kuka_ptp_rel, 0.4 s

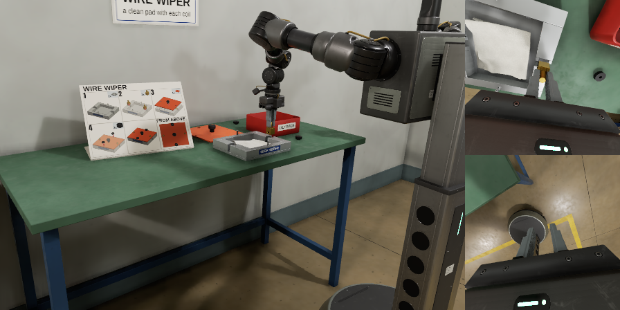R joints 114 55 -121 140 -73 1 -2, 359 -341 137, 0 0 -100, -12 -99 0, 30. L joints 105 19 -125 89 -60 15 -14, 574 202 101, -1 0 -100, 13 -99 0, 13. Torso joints 783. Base. Camera -709 1220 481, 80 -51 -31, -53 -85 2

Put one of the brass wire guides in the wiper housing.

R: PTP_REL {A1 -0.05, A2 -0.10, A3 0.00, A4 -0.10, A5 0.02, A6 0.01, A7 -0.01}
L: PTP_REL {A1 -0.26, A2 0.01, A3 -0.02, A4 -0.27, A5 0.06, A6 -0.08, A7 -0.23}
L: GRIP(0.3)
